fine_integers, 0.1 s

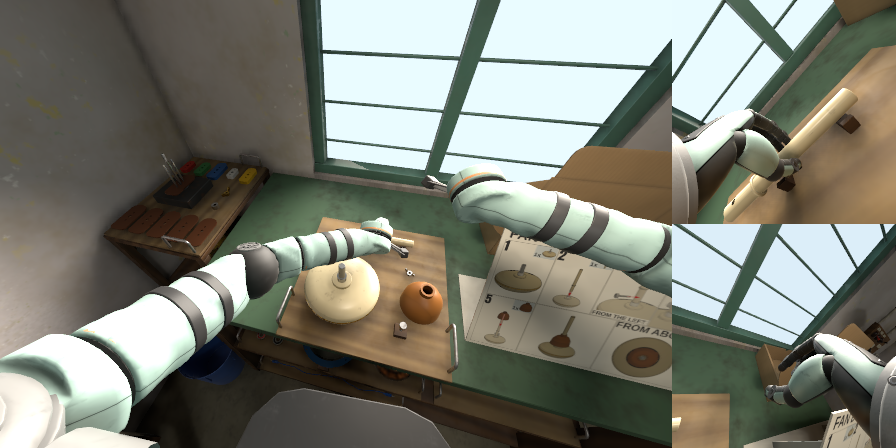R 558 -210 263, 35 -3 -94, 71 -65 28, 15, tips 13 20 104, 13 58 105, 5 36 63. L 617 -42 42, 21 -2 -98, -97 10 -21, 17, tips 13 -24 104, 18 -54 105, 3 -54 105. Base. Camera 116 11 639, 66 12 -74, 16 -99 -1
55845,-21020,26320,26707,12177,4584,1454,1272,2008,10417,1292,5813,10505,521,3632,6258,61656,-4193,4159,-20030,22177,-2308,1715,1316,-2412,10402,1784,-5384,10473,305,-5389,10496,0,0,0

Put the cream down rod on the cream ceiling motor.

55807,-20992,26314,26704,12176,4585,1425,1288,1994,10418,1286,5796,10500,514,3571,6246,61322,-3963,6944,-20349,22036,-2814,214,1410,-3525,10094,1755,-4723,10274,321,-4990,10362,0,-13,0
